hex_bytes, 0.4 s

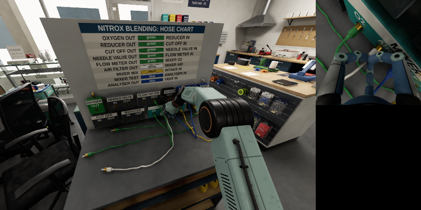R 47 496 664, -42 84 34, 78 14 61, 2, tips 0 -8 133, 6 5 128, -7 9 134. Base. Head -17 32. Camera 562, 0 53 85, 100 0 0

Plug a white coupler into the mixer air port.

7B37E17CA800800800B8E80072C8248D087784472B85D848805800800800800
